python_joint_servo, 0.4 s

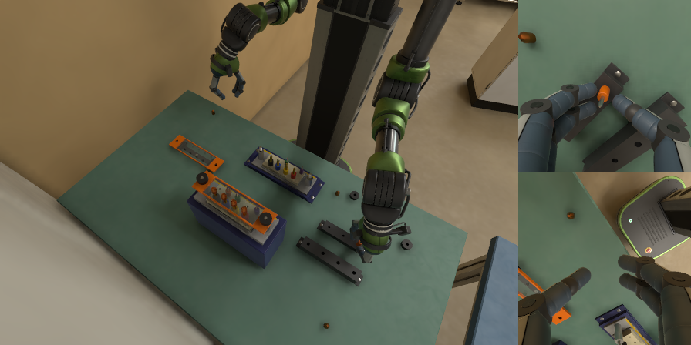R joints -5 -35 142 -23 -75 -144, 297 -241 127, 0 0 -100, -86 51 0, 30, tips 0 -24 146, 12 23 147, -12 23 147. L joints 13 3 99 -14 -72 -159, 498 343 43, -13 -4 -99, 82 56 -13, 17, tips 0 18 146, 12 -17 147, -12 -16 147. Torso joints 731. Base. Camera 825 255 763, -43 -31 -85, -56 83 -2
right.servo_j([-0.096, -0.604, 2.482, -0.402, -1.303, -2.520])
right.gripper.move(0.030)
right.move_thumb(0.000, -0.024, 0.146)
right.move_index(0.012, 0.023, 0.147)
right.move_middle(-0.012, 0.023, 0.147)
left.servo_j([0.229, 0.048, 1.730, -0.243, -1.256, -2.770])
left.gripper.move(0.017)
left.move_thumb(0.000, 0.018, 0.146)
left.move_index(0.012, -0.017, 0.147)
left.move_middle(-0.012, -0.016, 0.147)
torso.move(0.731)
base.move(0.000, 0.000, 0.000)

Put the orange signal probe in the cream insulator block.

right.move_thumb(0.000, -0.024, 0.145)
right.move_middle(-0.012, 0.024, 0.147)
left.servo_j([0.227, 0.045, 1.728, -0.245, -1.252, -2.767])
left.gripper.move(0.000)
left.move_thumb(0.000, 0.008, 0.146)
left.move_index(0.012, -0.008, 0.147)
left.move_middle(-0.012, -0.008, 0.147)
